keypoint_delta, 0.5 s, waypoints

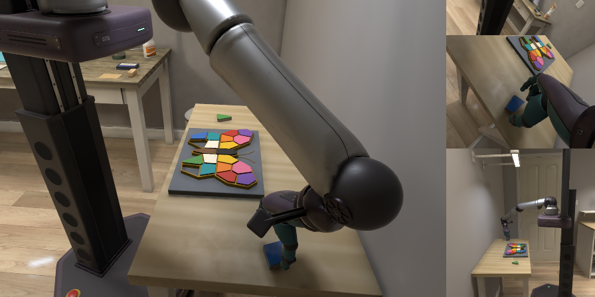R 95 406 327, 0 100 0, -34 0 94, 42, tips 15 8 124, 15 85 125, 7 44 74, -10 40 66, -22 39 60. Base. Camera 444, 1 54 84, 100 -2 0

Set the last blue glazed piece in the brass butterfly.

R500518501496500512504500492t500507500i500490500m500500499r500500501l500500500 B500500500
